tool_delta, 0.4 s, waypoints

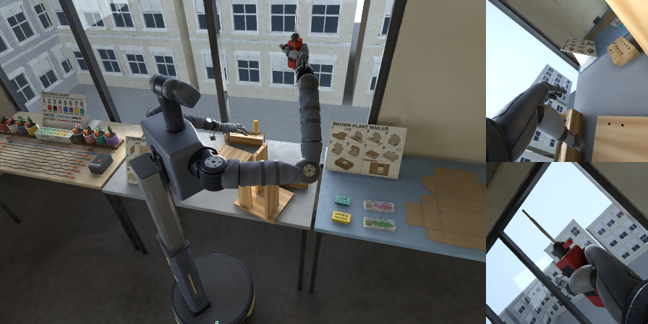R 126 532 1246, -69 -7 72, 71 -28 65, 0, tips 24 33 125, 21 47 113, 6 33 95, -8 32 95, -26 44 104. L -129 1241 1594, 38 90 24, -92 39 0, 96, tips 15 12 123, 21 -106 124, 4 -106 125, -13 -107 122, -28 -104 102. Base. Camera 2225, -5 67 74, 100 8 0

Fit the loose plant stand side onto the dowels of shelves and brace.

R501499500500499500500t496520495i499486492m501493483r502493490l509492494 L482547559477496452500t500500500i500500500m500500500r500500500l500500500 B500500500
